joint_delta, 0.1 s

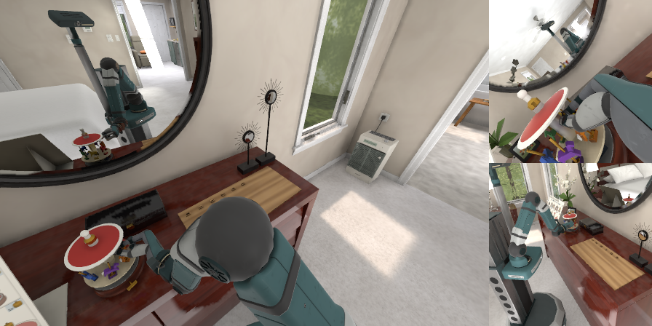R joints -63 31 128 -68 89, 302 551 149, -18 98 -3, 98 17 -1, 0, tips 14 36 125, 17 49 125, 6 45 64. Torso joints 489. Base. Camera 27 174 675, 80 0 -60, 0 -100 0

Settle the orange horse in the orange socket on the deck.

R500500500500500508t501490499i498516500m500499504
